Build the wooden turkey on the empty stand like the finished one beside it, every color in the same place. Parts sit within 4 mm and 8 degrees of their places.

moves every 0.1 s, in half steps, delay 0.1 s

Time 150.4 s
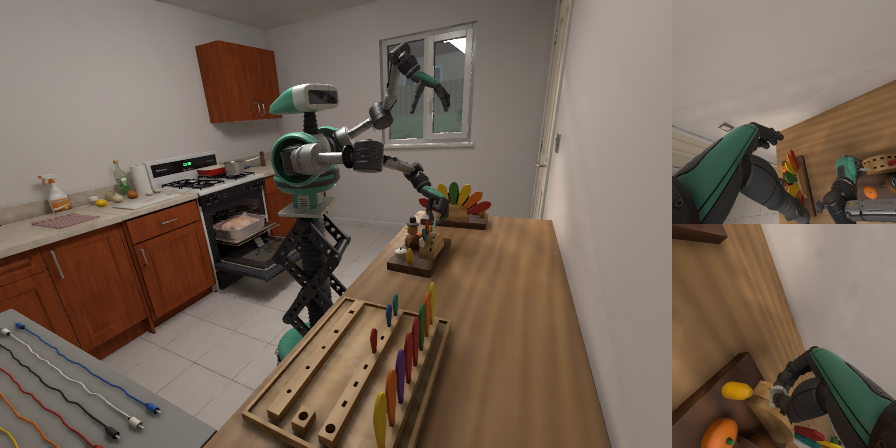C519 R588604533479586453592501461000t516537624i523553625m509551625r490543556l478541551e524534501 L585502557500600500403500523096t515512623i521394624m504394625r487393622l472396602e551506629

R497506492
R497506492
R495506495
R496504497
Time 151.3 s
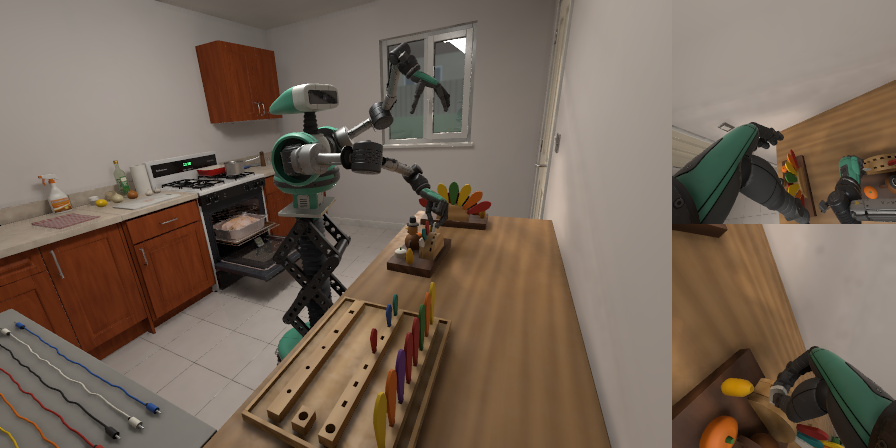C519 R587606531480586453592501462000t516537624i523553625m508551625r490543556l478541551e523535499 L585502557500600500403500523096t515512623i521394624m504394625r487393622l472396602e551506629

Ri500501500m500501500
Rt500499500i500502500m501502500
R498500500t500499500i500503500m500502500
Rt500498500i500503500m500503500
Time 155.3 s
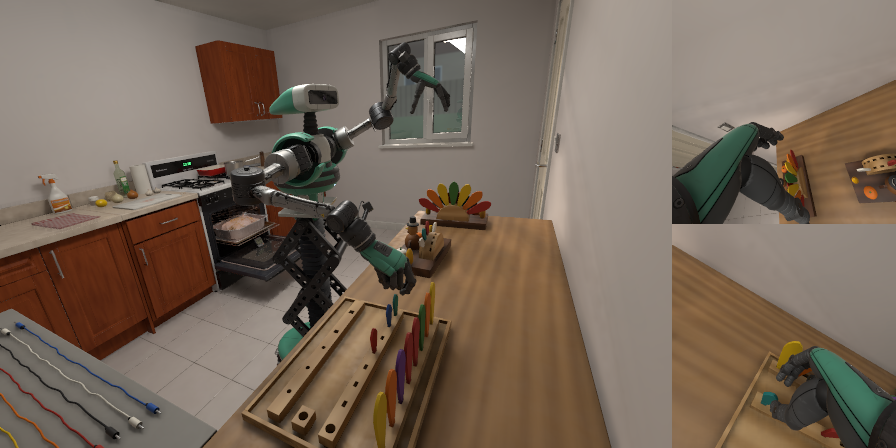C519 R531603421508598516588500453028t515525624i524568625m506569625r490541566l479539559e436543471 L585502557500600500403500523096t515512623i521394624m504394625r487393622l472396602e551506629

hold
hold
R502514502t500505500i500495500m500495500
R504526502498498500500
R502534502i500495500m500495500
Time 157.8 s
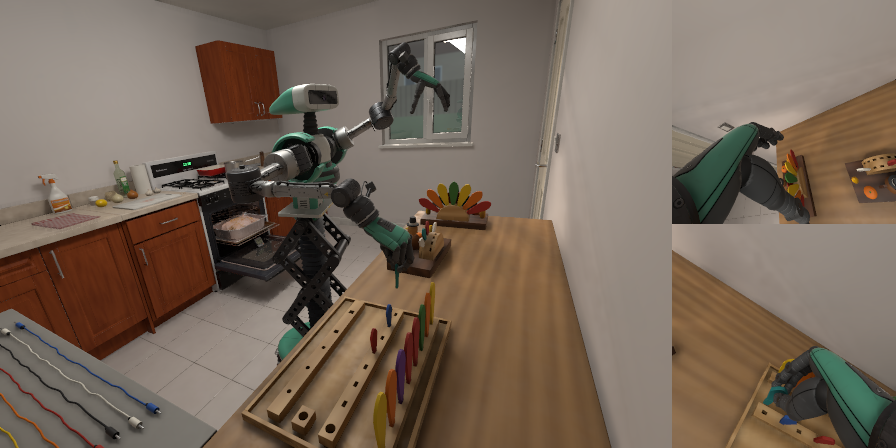C519 R535590428507599511589499454000t515538624i526552625m505554625r490541558l478540553e434542471 L585502557499600500403500523096t515512623i521394624m504394625r487393622l472396602e551506629

R553478602489502505500
R553480602491502505500
R553482602491502505500
R553482602491500505500
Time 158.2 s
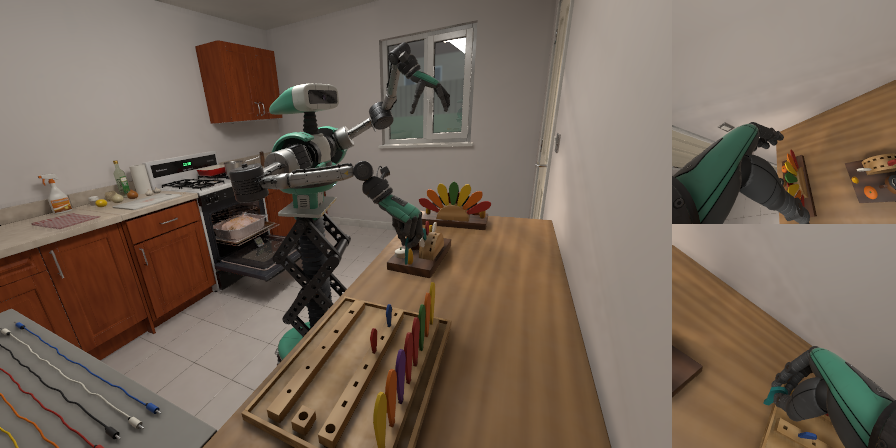C519 R545584449503600503588498453000t515538624i526552625m504554625r490542556l478541551e437541470 L585502557500600500403500523096t515512623i521394624m504394625r487393622l472396602e551506629

R552480600489500505500
R552480600489502505500
R553482602489502505500t504525489i494486494r500501500
R553482602489502505500
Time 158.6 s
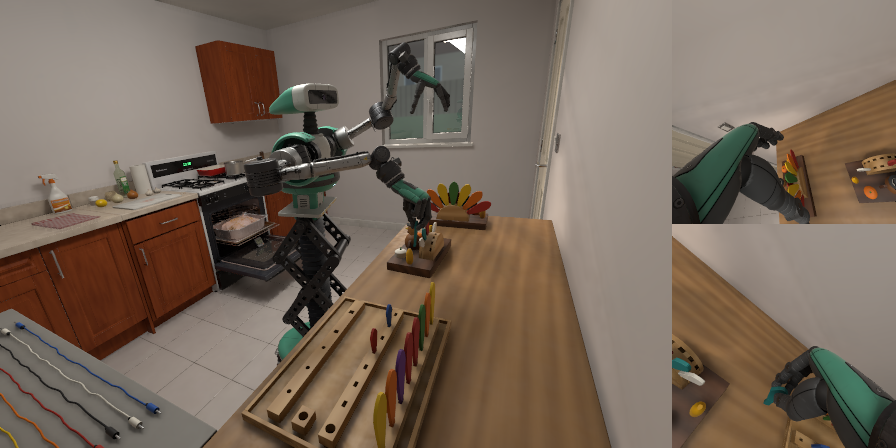C519 R556580470500600495588498452000t515538624i526552625m504554625r490542556l478541551e451536467 L585502557500600500403500523096t515512623i521394624m504394625r487393622l472396602e551506629

R553482602489502505500e607464503 Le500502500
R552480600491502505500
R552478600489502505500
R553480602489502505500
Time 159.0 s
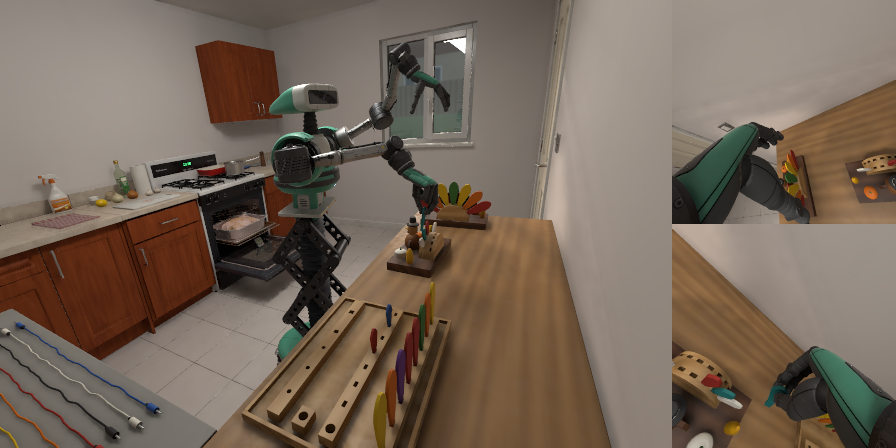C519 R567577492496599487587497451000t515538624i523553626m504553625r490543556l478541551e473529467 L585502557500600500403500523096t515512623i521394624m504394625r487393622l472396602e551506629

R553482602489500505500
R552482600489500505500e612466561
R552482600489502505500e607468572
R553480602489502505500e601470582
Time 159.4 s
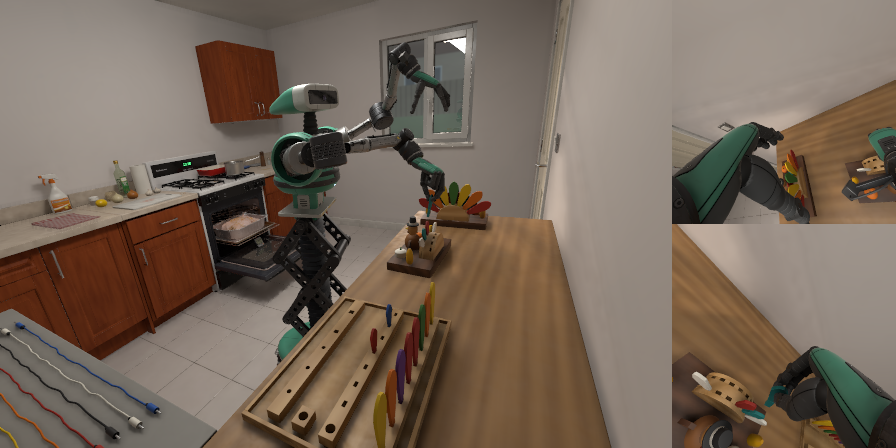C519 R578573513491597478587497450000t515538624i523553626m504553625r490543556l478541551e497523477 L585502557500600500403500523096t515512623i521394624m504394625r487393622l472396602e551506629

R551482603491500505500e591476590
R550484597490500503500
R540496584490500503500
R514536535494500503500
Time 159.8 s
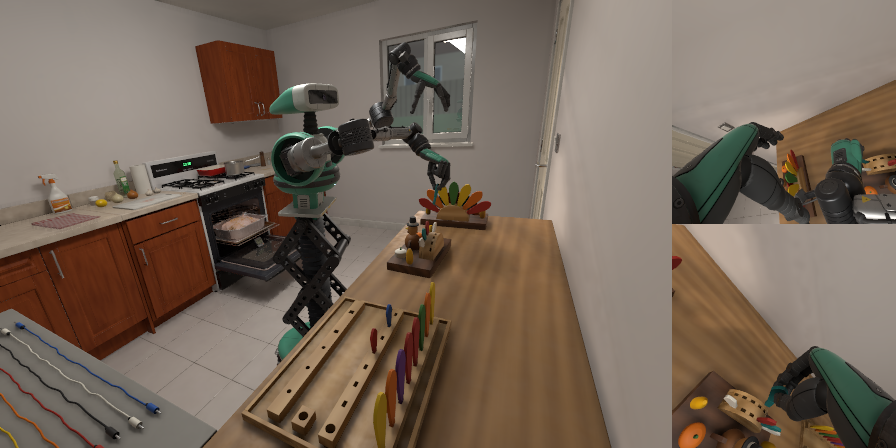C519 R589569534487595471586496450000t515538624i523553626m504553625r490543556l478541551e517518495 L585502557500600500403500523096t515512623i521394624m504394625r487393622l472396602e551506629

R488574481498500500500
R472592451e481534460
R470586451t503524490i497484493e479530462
R478568464e482522472
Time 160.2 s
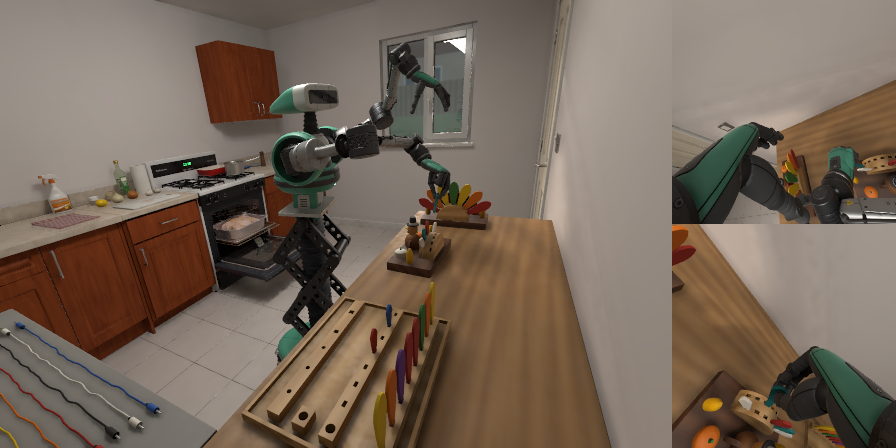C519 R589582534486594468586496450000t515538624i523553626m504553625r490543556l478541551e519523496 L586502557499600500403500523096t515512623i521394624m504394625r487393622l472396602e551506629

R485548478e490520483
R493522491
hold
hold
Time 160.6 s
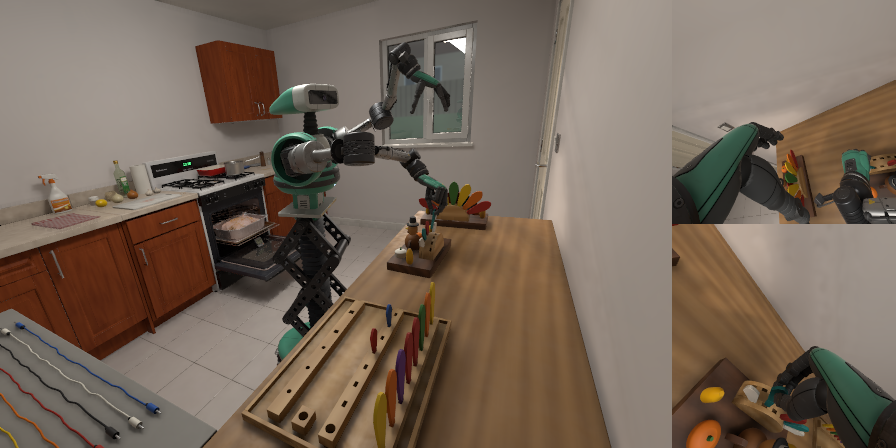C519 R585592529486594469586496450000t514538624i523553626m504553625r490543556l478541551e516527492 L585502557499600500403500523096t515512623i521394624m504394625r487393622l472396602e551506629

hold
hold
hold
R500502498
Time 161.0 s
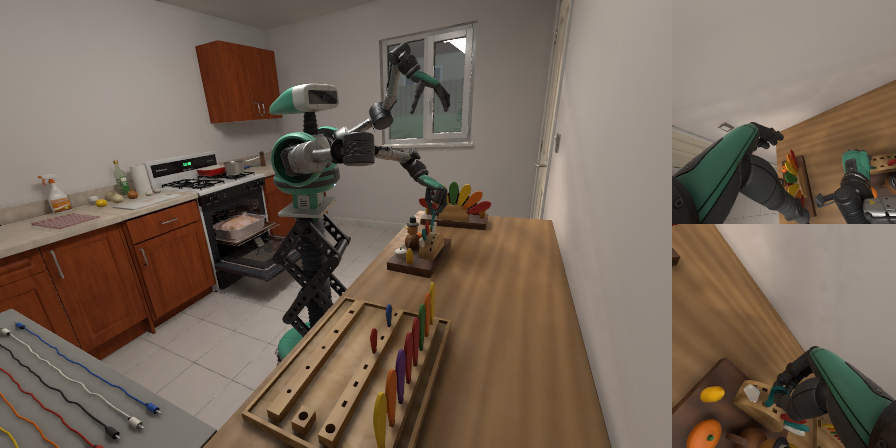C519 R585592529486594469586496450000t514538624i523553626m504553625r490543556l478541551e516527492 L585502557500600500403500523096t515512623i521394624m504394625r487393622l472396602e551506629

R498504496502500496500
R495508495
R497508494502498496500
R497510494t502525490
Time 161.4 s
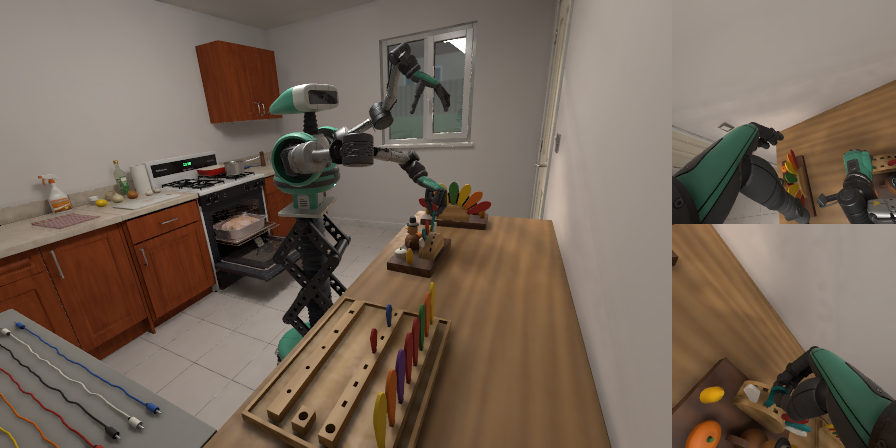C519 R585594528488594469586494450000t514538624i523553626m504553625r490543556l478541551e515527491 L585502557499600500403500523096t515512623i521394624m504394625r487393622l472396602e551506629

R498510496500500500500
R498508496
R498508496
R496508497
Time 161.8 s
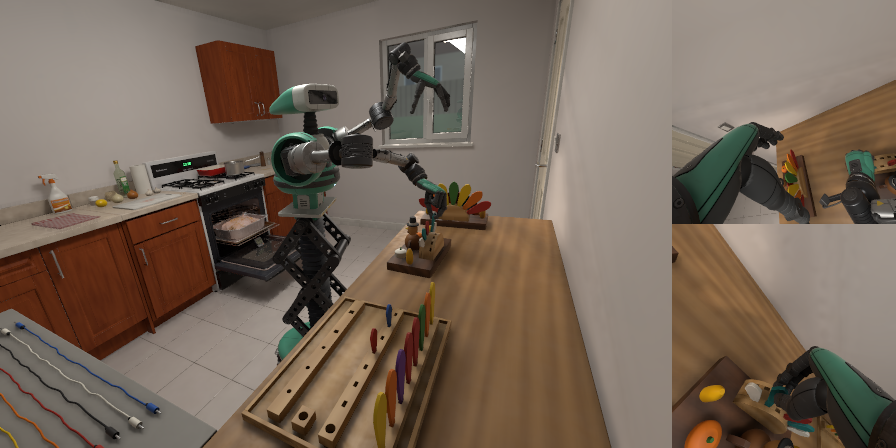C519 R584596527489595469586494450000t514538624i523552626m504553625r490543556l478541551e515528490 L585502557500600500403500523096t515512623i521394624m504394625r487393622l472396602e551506629

R495508495
R497508494
R497508494
R498508496
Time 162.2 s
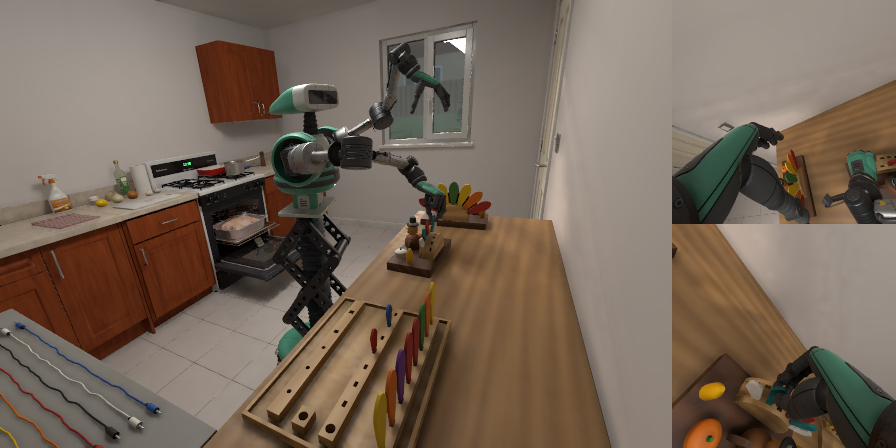C519 R584598526489595469586494450000t514538624i523552626m504553625r490543556l478541551e514529489 L585502557500600500403500523096t515512623i521394624m504394625r487393622l472396602e551506629

R498510496
R498510496
R495510495
hold
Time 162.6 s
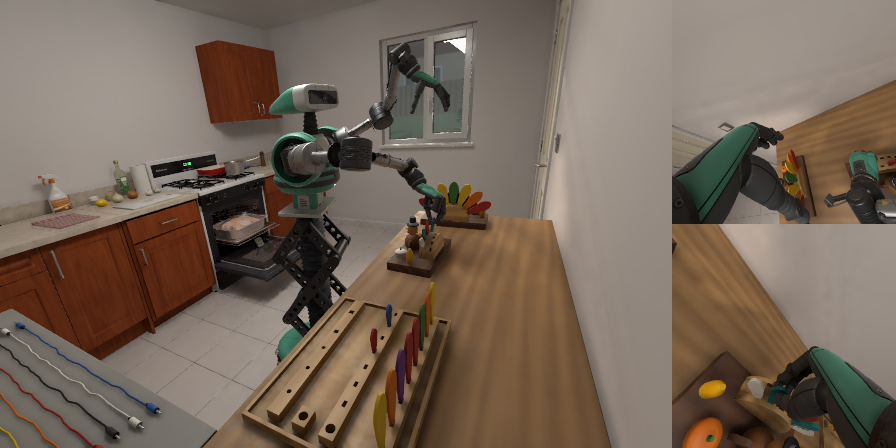C519 R583599525489595469586494450000t514538624i523552626m504553625r490543556l478541551e514530488 L585502557500600500403500523096t515512623i521394624m504394625r487393622l472396602e551506629

R498504498
R500500500
hold
hold
hold
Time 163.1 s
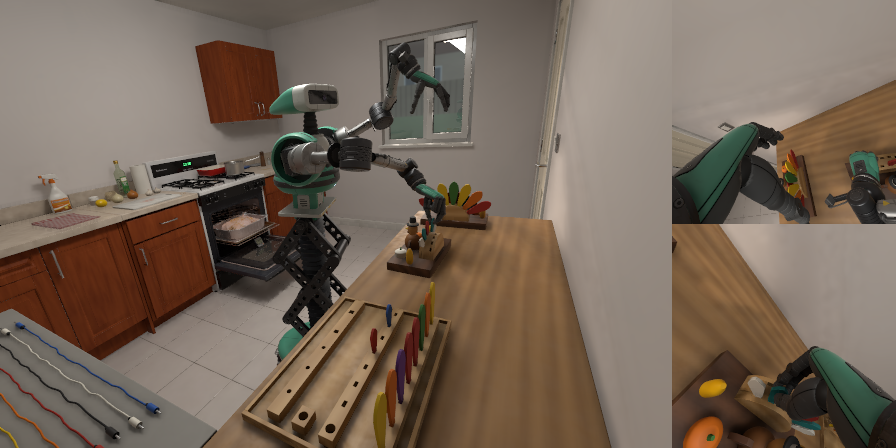C519 R583600525489595469586494450000t514538624i523552626m504553625r490543556l478541551e514530488 L585502557500600500403500523096t515512623i521394624m504394625r487393622l472396602e551506629

Rt502525489i496484492
hold
Rt501513496i499492497m501494497
R500498500t501500500i503499500m501500500
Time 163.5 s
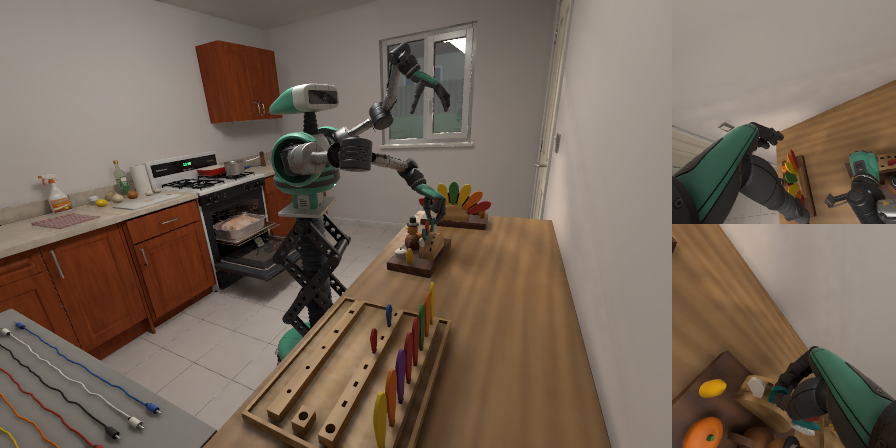C519 R583600525489595469586494450000t513538624i519553625m504553625r490543556l478541551e514530488 L585502557500600500403500523096t515512623i521394624m504394625r487393622l472396602e551506629

Rt501499500i503501500m500501500
Rt500499500i501501500m499501500
Rt500499500i501502500m499502500
Rt500498500i500503500m499503500
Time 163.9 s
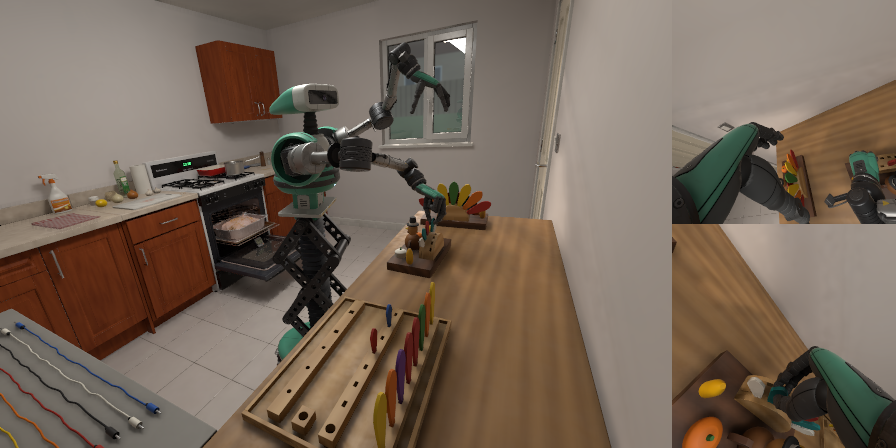C519 R583600525489595469586494450004t514535625i523554626m504555625r490543556l478541551e514530488 L585502557500600500403500523096t515512623i521394624m504394625r487393622l472396602e551506629

R500498502t500492500i500510500m500509500r500500503l500499503
R500496502t501489500i500512500m501512500r500499504
R505486505t501492500i501511500m502510500r500498507l501498506
R508474513m502505500l501499504
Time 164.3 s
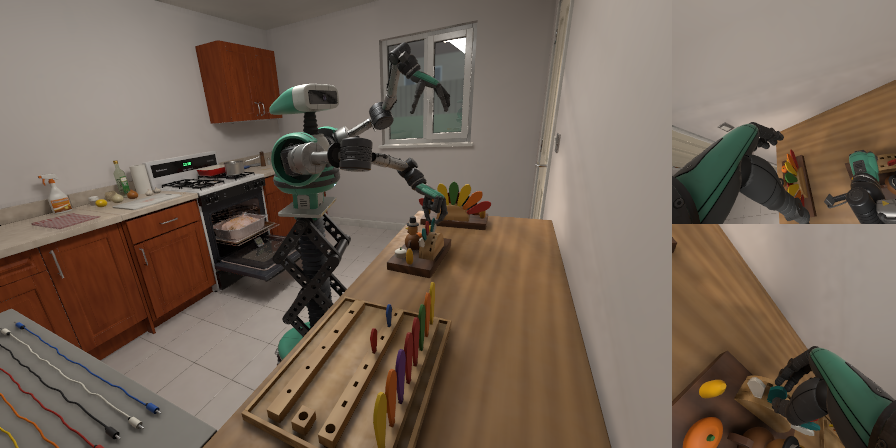C519 R583599525489595469586494450020t514529625i523563626m504563625r490542558l478541553e514530488 L585502557500600500403500523096t515512623i521394624m504394625r487393622l472396602e551506629

R508462515m502502500r499501503l500500502
R507454509r500500502l500500502
R494454483r500500502
R473464445502500500500i500499500l501499502
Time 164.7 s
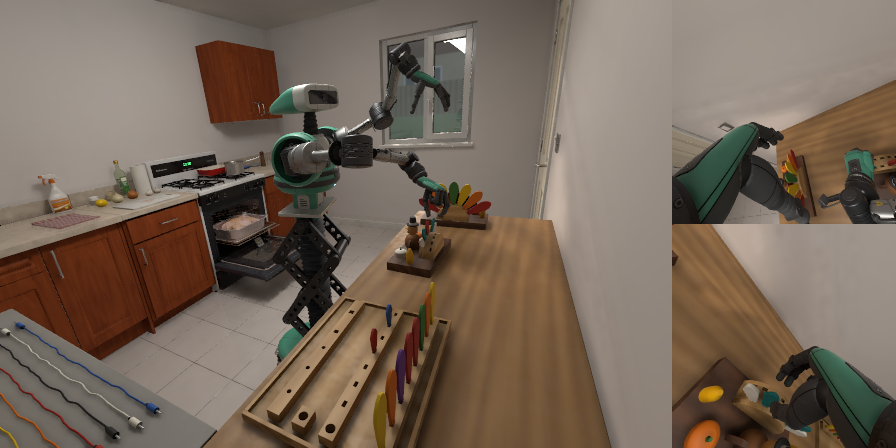C519 R585592527489595469586494450029t515525625i524569626m506568625r490542563l478540557e515528490 L585502557499600500403500523096t515512623i521394624m504394625r487393622l472396602e551506629

R455478415504500500500t500501500r500499501e422490435
R446486400504498500500r500499501l500500501e407494433
R445492398504498500500l500500501
R446496400504500500500
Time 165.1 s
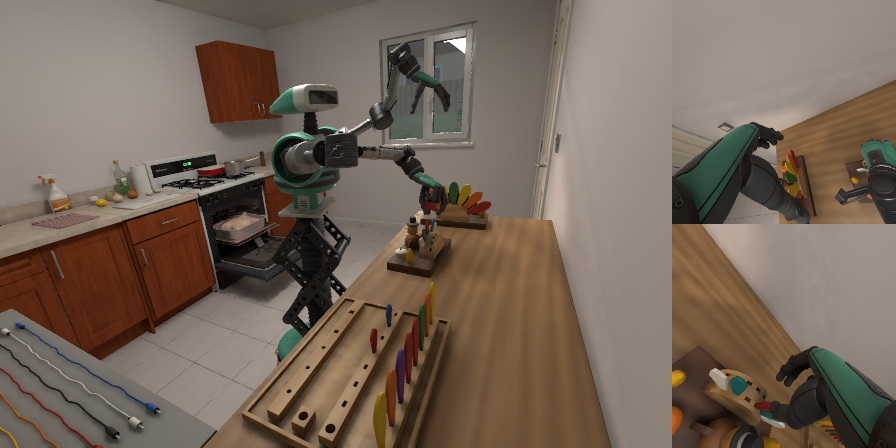C519 R577587512490595471587494450028t515525625i524568626m506569625r490540565l479539559e500525478 L585502557499600500403500523096t515512623i521394624m504394625r487393622l472396602e551506629

R448498400504500500500
R448498400
R447500398502498500500
R447500398504498502500
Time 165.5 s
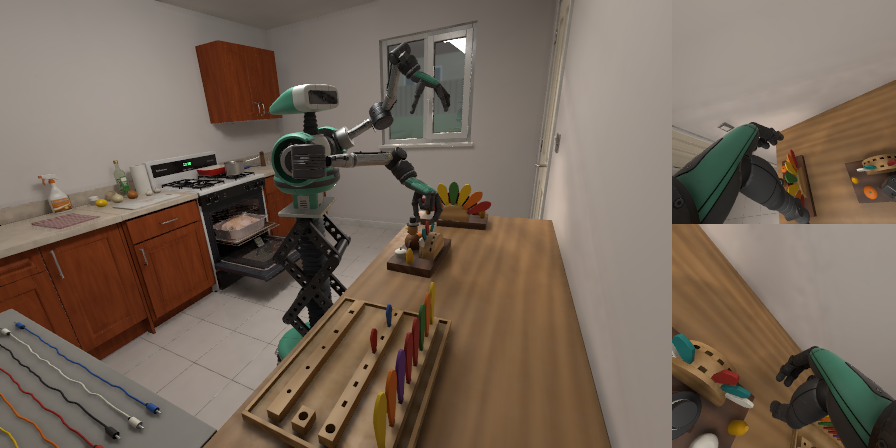C519 R566586491490596474587495451028t515525625i524568626m506569625r490540566l479539560e478530468 L585502557499600500403500523096t515512623i521394624m504394625r487393622l472396602e551506629

R447500398
R447500398504500500500
R447500398
R447500398504500500500
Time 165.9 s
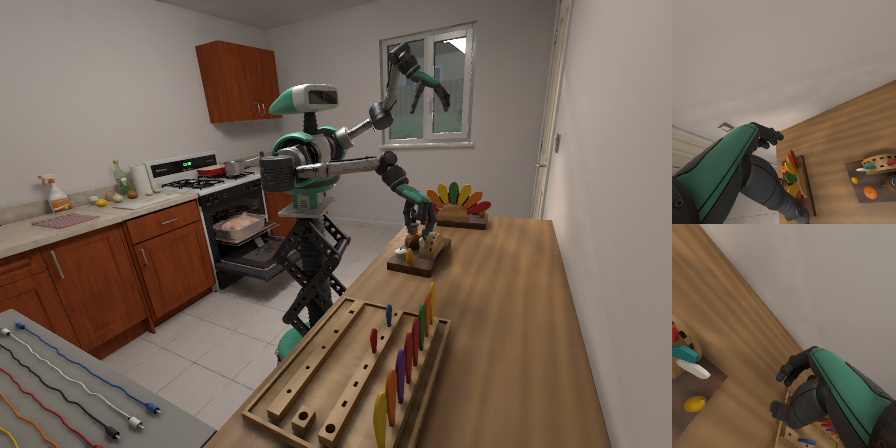C519 R555586469490597476587497452028t515525625i524568626m506569625r490540566l479539560e456536466 L585502557499600500403500523096t515512623i521394624m504394625r487393622l472396602e551506629

R448500400
R448500400504500500500e440524517
R447500398e450524516
R447500398504498500500e458522515
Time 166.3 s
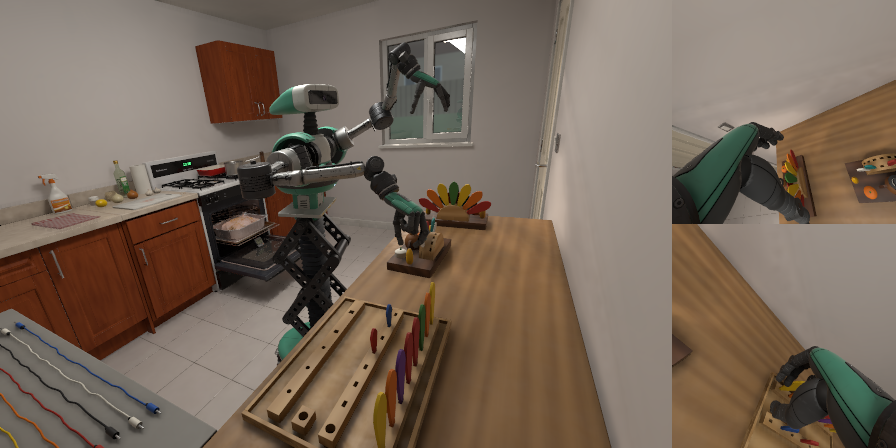C519 R544586447491597479588498452028t515525625i524568626m506569625r490540566l479539560e441540469 L585502557499600500403500523096t515512623i521394624m504394625r487393622l472396602e551506629

R447500398
R447502398502498500500
R450502399502500498500
R450508399504500498500
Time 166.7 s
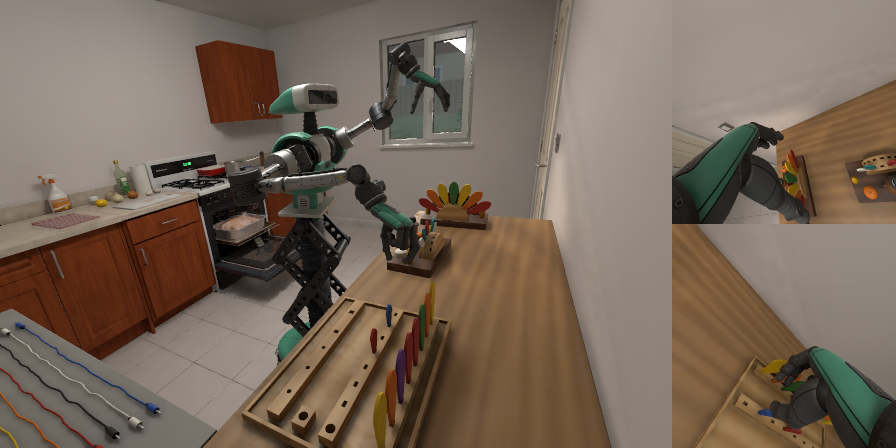C519 R533586426491598481588499453028t515525625i524568626m506569625r490540566l479539560e434543471 L585502557500600500403500523096t515512623i521394624m504394625r487393622l472396602e551506629

R448518400
R450528401502498500500e512504497
R455542409502498500500
R460554420502498500500
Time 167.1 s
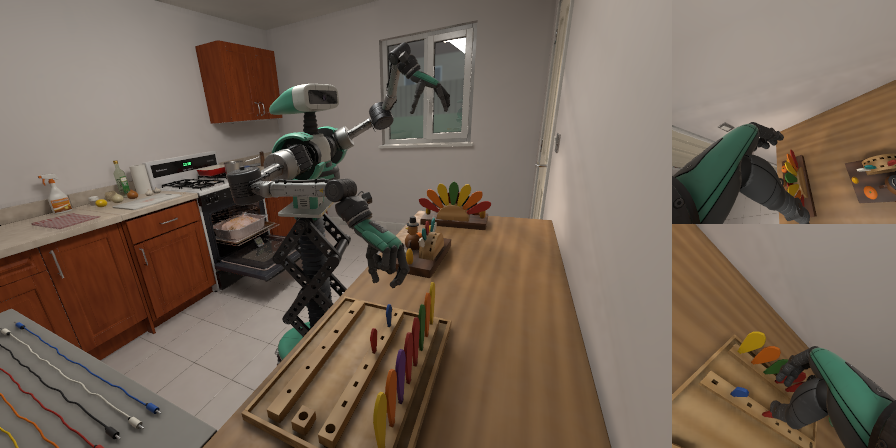C519 R522590404492598483588499453028t515525625i524568626m506569625r490540566l479539560e435543471 L585502557500600500403500523096t515512623i521394624m504394625r487393622l472396602e551506629

R468556437
R479548460500500500500
R489532479
hold
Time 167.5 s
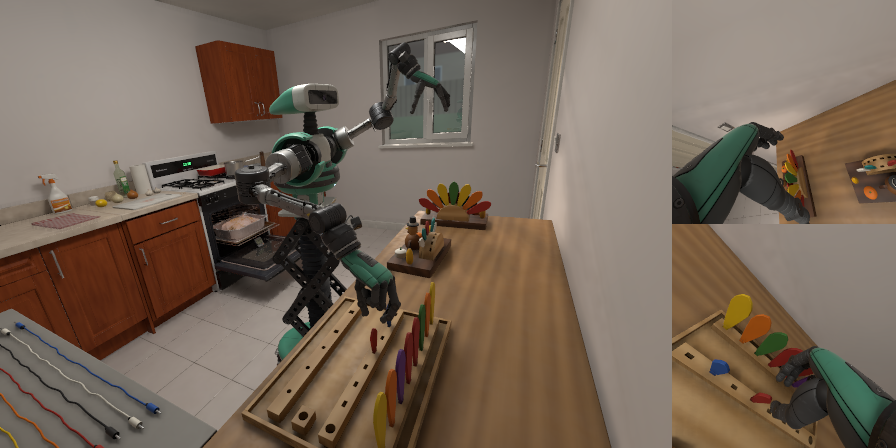C519 R515601391492599485589500454028t515525625i524568626m506569625r490540566l479539560e440542469 L585502557500600500403500523096t515512623i521394624m504394625r487393622l472396602e551506629

R500502500
R500500502
hold
R500508502t500506500i500493500m500495500
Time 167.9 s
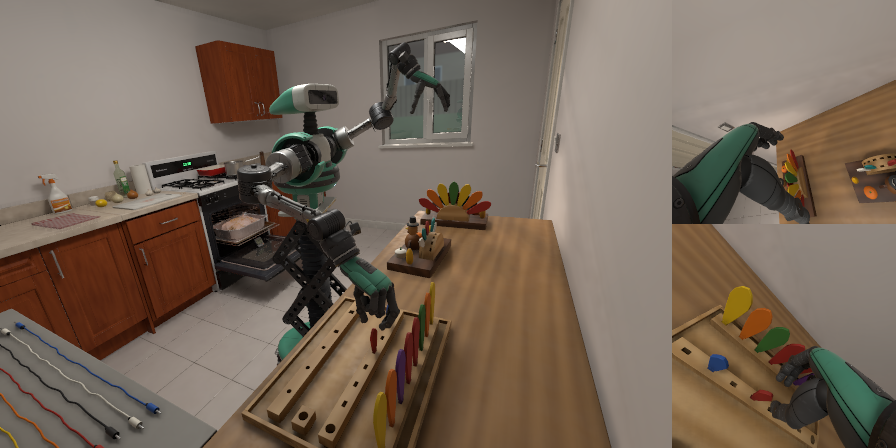C519 R515603390492599485589500454028t515525625i524568626m506569625r490540566l479539560e441542469 L585502557500600500403500523096t515512623i521394624m504394625r487393622l472396602e551506629

R500520502498498500500
R500530502t500506500i500493500m500495500
R500534502498498500500t500506500i500493500m500495500
R498532500t500505500i500493500m500495500
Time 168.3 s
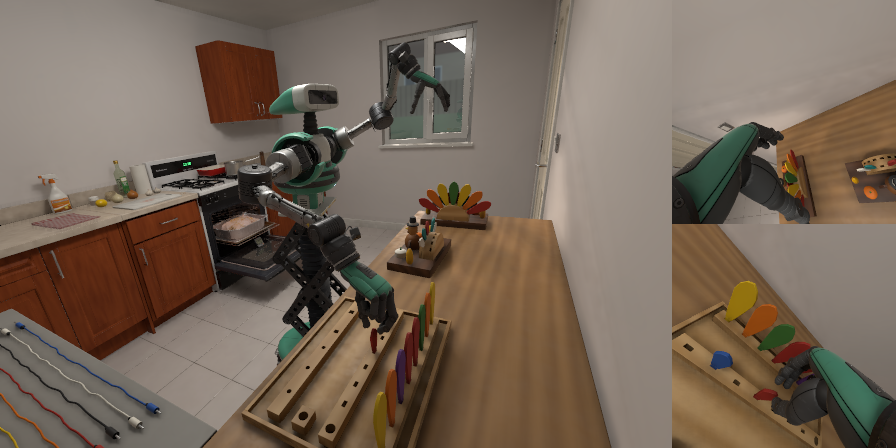C519 R515607390492598484589500454017t515531625i524561626m506564625r490540566l479539560e441542469 L585502557500600500403500523096t515512623i521394624m504394625r487393622l472396602e551506629

R498524500t500505500i500492500m500495500
R498514500t500506500i500493499m500494500
Rt500506500m500494500
Rt500501500m500494500
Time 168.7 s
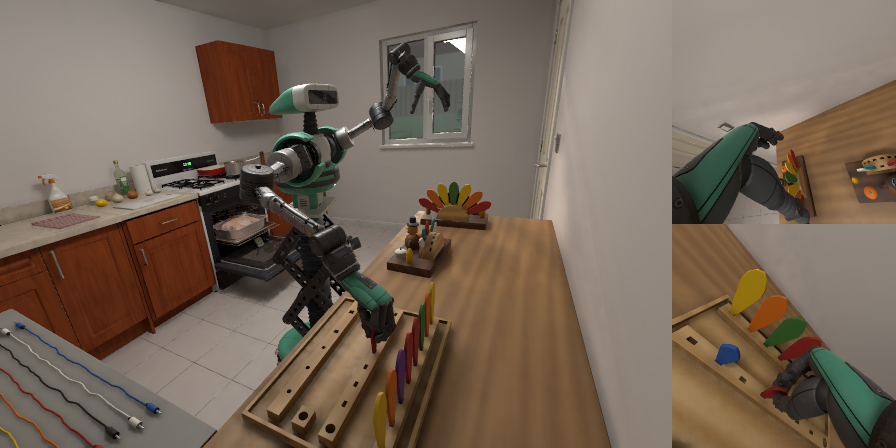C519 R514612390492598483589500455005t515536625i524554627m506558626r490540566l479539560e443542468 L585502557500600500403500523096t515512623i521394624m504394625r487393622l472396602e551506629

Rt500506498i499496498m500499499
Rt501515495i498492497m500496497r500500499l500501499
Rt503526490i496488495m499492495r500500497l501500497
Rt504530487i495485494m499488494l501500497
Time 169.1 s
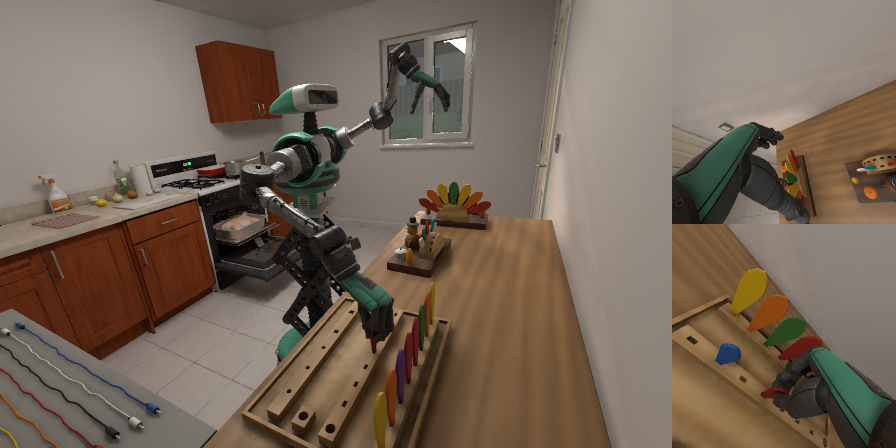C519 R514612390492598483589500455002t515537625i525553626m506555625r490540566l478539559e443542468 L585502557500600500403500523096t515512623i521394624m504394625r487393622l472396602e551506629

Rr500500497l501501497
R500490500t504528488i496484493r500500497l501501497
R500472500r500500497
R500454500i498483493r500500497l500500498
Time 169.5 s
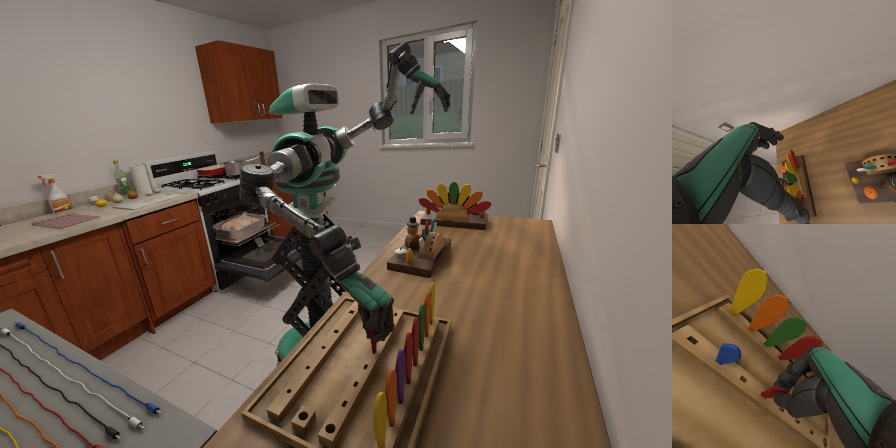C519 R514611390492598483589499455000t514539625i522553626m507554625r490540562l479540556e442542468 L585502557500600500403500523096t515512623i521394624m504394625r487393622l472396602e551506629

R500442500
R500426502r500501497l500500498
R500410502i496486494m498488493
R501398506500500502500
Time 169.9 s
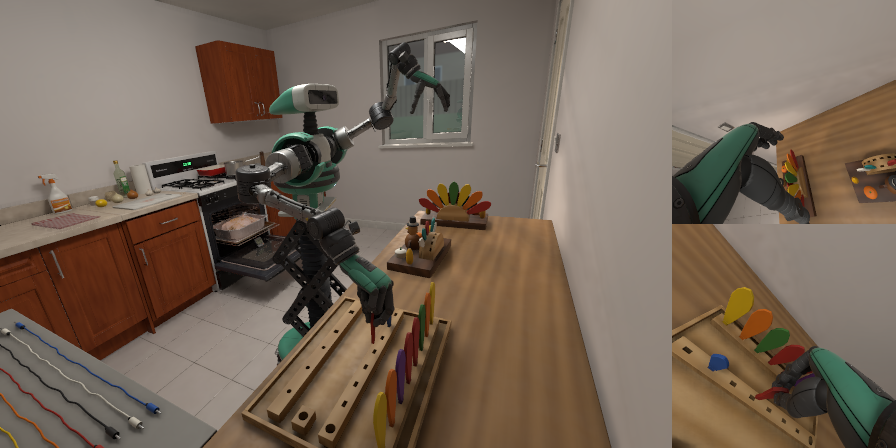C519 R515600390492598483589499455000t514538625i525551626m507555626r490540559l479540553e440542469 L585502557500600500403500523096t515512623i521394624m504394625r487393622l472396602e551506629

R508392515498500502500r499501499l500501499
R516400534
R529416559498500500500
R538438578498500502500t506528487r500501499l500501499
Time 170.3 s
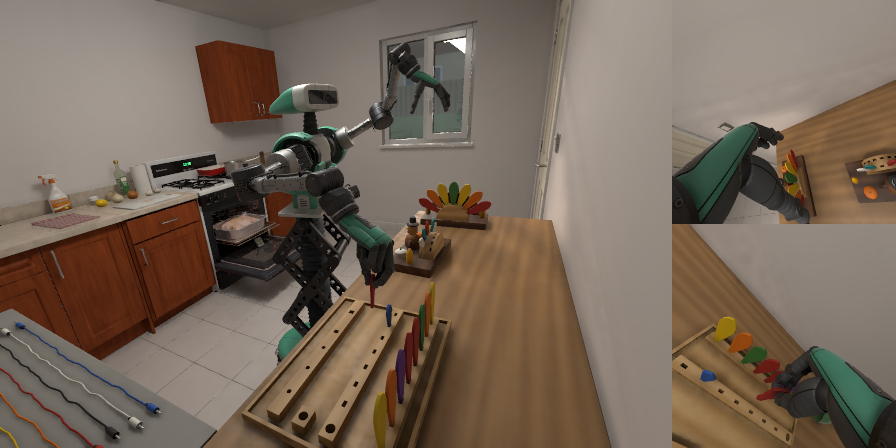C519 R516578394492598482589499455000t513538625i526551626m505555625r490541557l479541552e438541470 L585502557499600500403500523096t515512623i521394624m504394625r487393622l472396602e551506629

R545462591496502502500e489506505
R550484599e494508503
R550496601498502500500
R550500601498502500500
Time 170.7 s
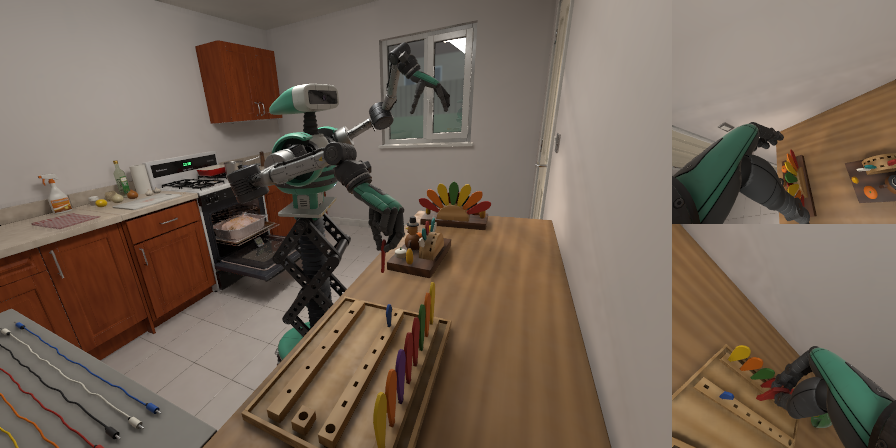C519 R525569412491598480589499454000t513538625i526551626m505555625r490542556l478542551e435542471 L585502557499600500403500523096t515512623i521394624m504394625r487393622l472396602e551506629

R551500603496500502500
R553498602496500502500
R552498600498502500500t507528488i494486494r500501500
R552500600498502500500
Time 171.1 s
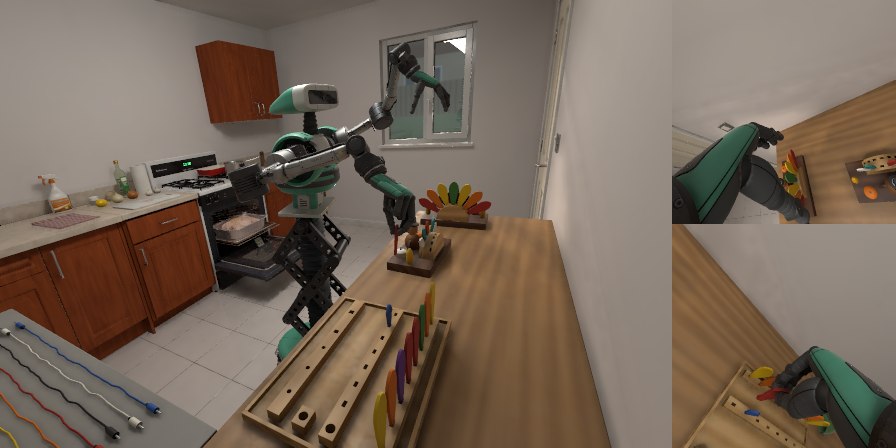C519 R536569433490597477588498453000t513538625i526551626m505555625r490542556l478542551e437540470 L585502557500600500403500523096t515512623i521394624m504394625r487393622l472396602e551506629

R550500601
R550500601496502500500
R550500601496502500500i498483492m500489494
R551500603
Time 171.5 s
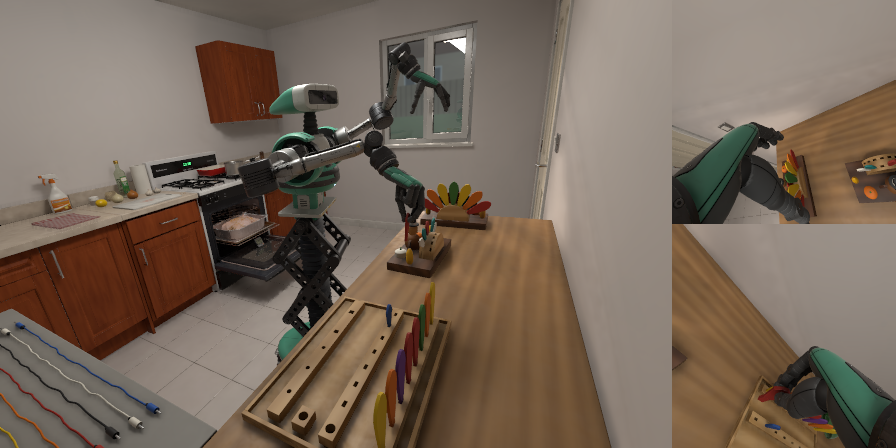C519 R547569454490596475588497452000t513539625i522553626m505554625r490543556l478542551e446537467 L585502557500600500403500523096t515512623i521394624m504394625r487393622l472396602e551506629

R550498601498500502500
R552498600496500502500e591470499 Le500500500
R552500600496502500500e595466507
R550498601496502500500e598466514
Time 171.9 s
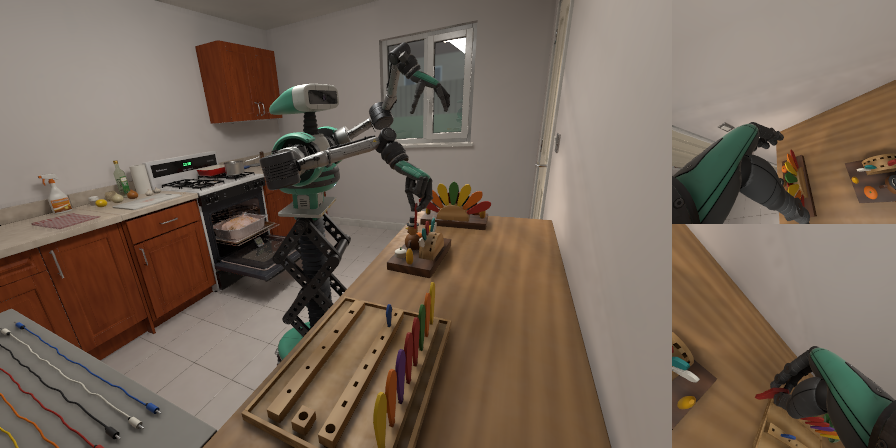C519 R558570476488596473588497452000t514537625i527550625m505555625r490543556l478542551e463532466 L585502557500600500403500523096t515512623i521394624m504394625r487393622l472396602e551506629

R550500601496502500500e604470524
R552500600496502500500e603466532
R550502601496500500500e602468542
R550508601e599474550
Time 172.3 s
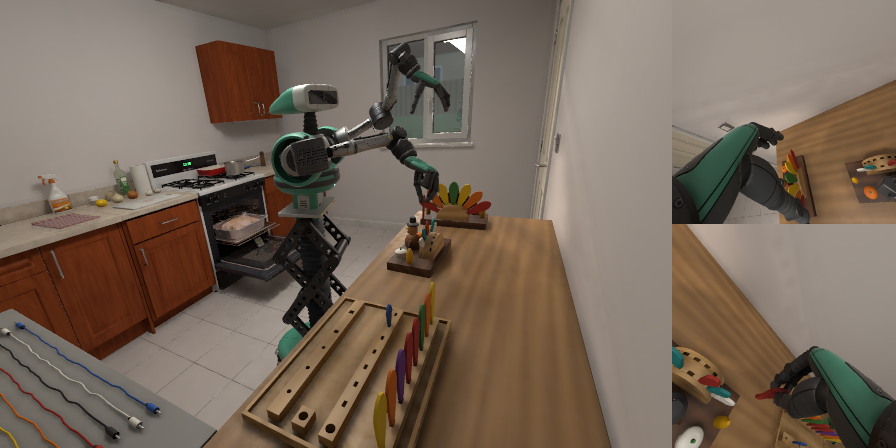C519 R569570497488595470587496450000t514537625i527550625m505555625r490543556l478542551e485525471 L585502557500600500403500523096t515512623i521394624m504394625r487393622l472396602e551506629

R548520599498500500500t507529487i492485493
R540542578498502500500
R524570545
R510580517
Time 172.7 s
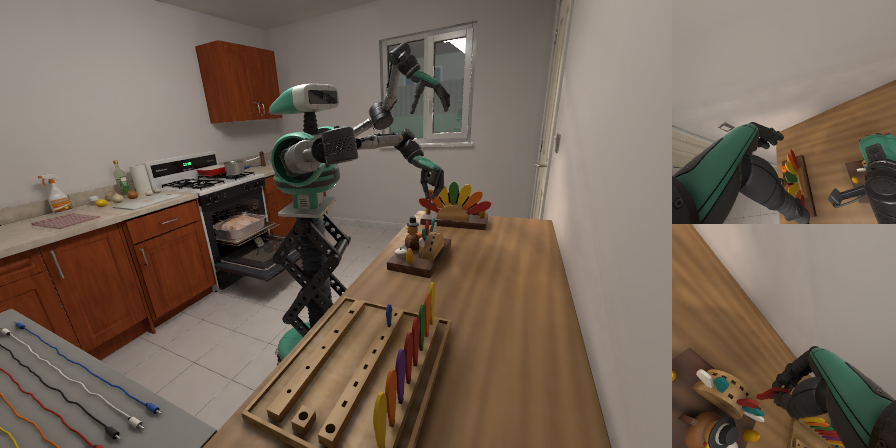C519 R578574517487594468586495450000t514538625i523552626m504554625r490543556l478542551e504522481 L585502557500600500403500523096t515512623i521394624m504394625r487393622l472396602e551506629

R500566500
R498540496
hold
R498502500498500500500
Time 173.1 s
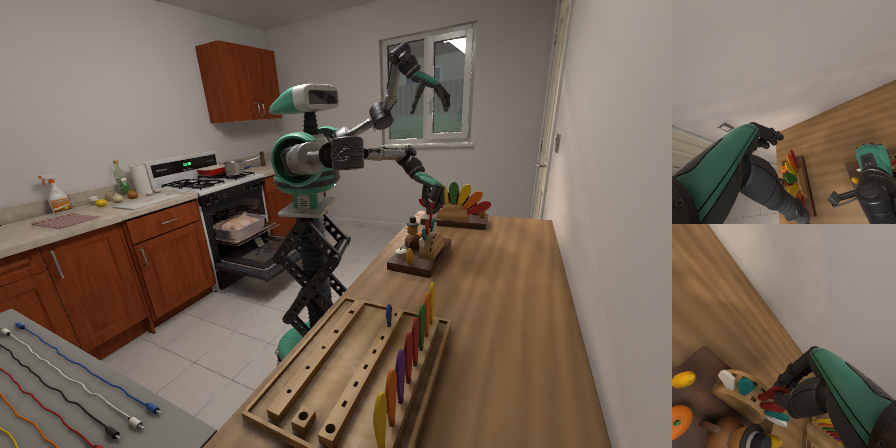C519 R579588519487594469586495450000t514538625i522553626m504554625r490543556l478542551e508528483 L585502557500600500403500523096t515512623i521394624m504394625r487393622l472396602e551506629

hold
hold
R500500500502500500500
R500504498504504500500
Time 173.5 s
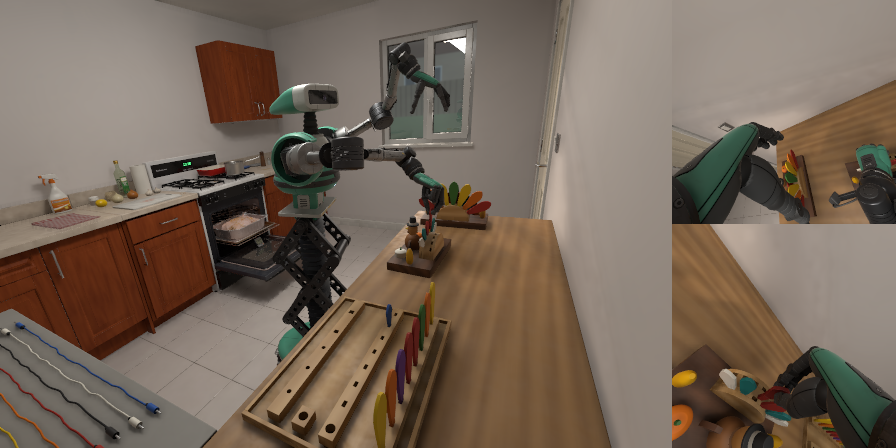C519 R579588519487594468586495450000t514538625i522553626m504554625r490543556l478542551e508528483 L585502557500600500403500523096t515512623i521394624m504394625r487393622l472396602e551506629

R498506498504506498500t506528488m501489495
R498504500504506498500
R498504500504504500500
R500508500
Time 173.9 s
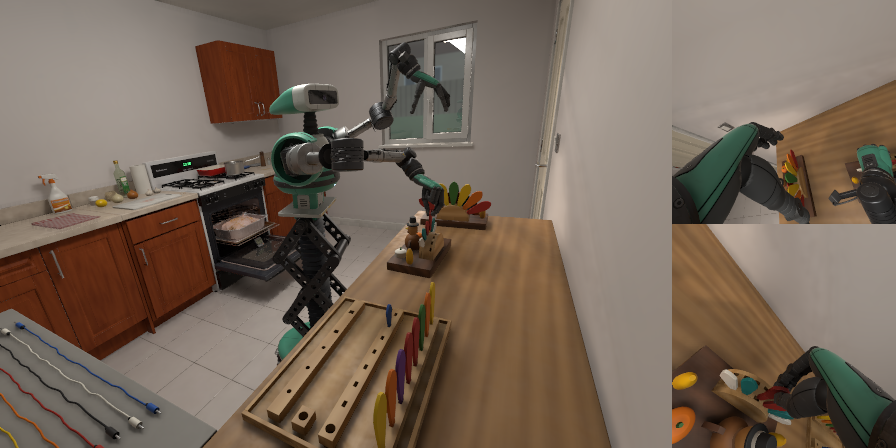C519 R579589519487595471585495447000t515538625i522553626m506554625r490543556l478542551e507529483 L585502557500600500403500523096t515512623i521394624m504394625r487393622l472396602e551506629

R500510498
R498510498e500496500
R498510498
R498512500t504528488i497483493m499490495
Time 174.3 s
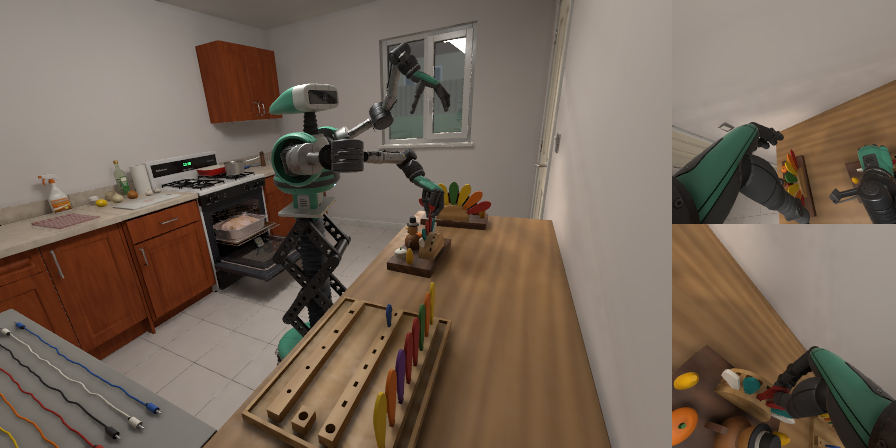C519 R579591518486595472584496446000t515538625i522553626m506554625r490543556l478542551e507529483 L585502557500600500403500523096t515512623i521394624m504394625r487393622l472396602e551506629

R500498500
hold
hold
R500502500
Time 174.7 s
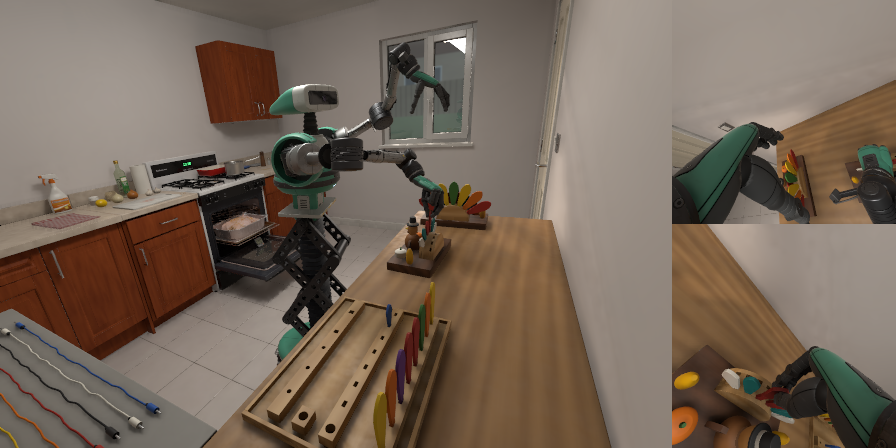C519 R579591519486595472584496446000t514538625i525551626m506555625r490543556l478542551e507529483 L585502557500600500403500523096t515512623i521394624m504394625r487393622l472396602e551506629

hold
hold
R500494502498504500500
R500490502498506500500
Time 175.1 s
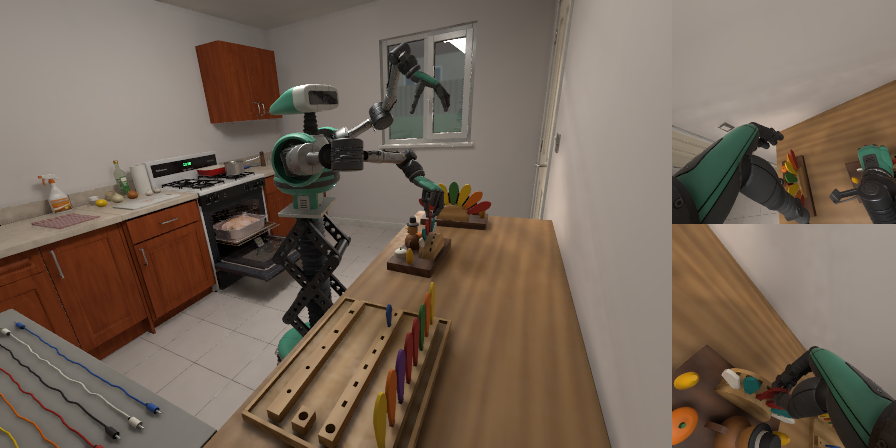C519 R579591519486595472584496446000t514538625i525551626m506555625r490543556l478542551e507529483 L585502557500600500403500523096t515512623i521394624m504394625r487393622l472396602e551506629

R502490502496508498500
R500494500496510498500
R500498500494512499500
R500500500494512501500
